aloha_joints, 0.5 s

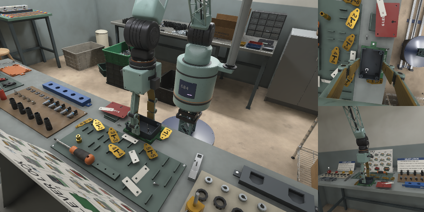R joints -5 36 111 3 33 93, 746 70 895, 1 3 -100, -100 1 -1, 91. Torso joints 69. Base. Camera 1242 420 1386, -72 -41 -56, -52 85 5
[-0.085, 0.622, 1.929, 0.049, 0.577, 1.620, 0.52, 0.069, 0.000, 0.000, 0.000]

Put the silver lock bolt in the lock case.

[-0.087, 0.609, 1.922, 0.048, 0.597, 1.615, 0.51, 0.069, 0.000, 0.000, 0.000]
